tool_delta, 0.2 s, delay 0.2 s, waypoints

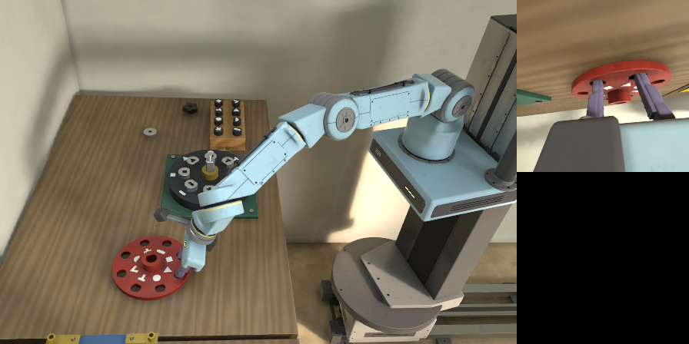R -115 860 690, -44 90 -2, 3 0 -100, 41. Camera 880, 5 65 76, 100 -7 0

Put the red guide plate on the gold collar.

R501500502500500499460
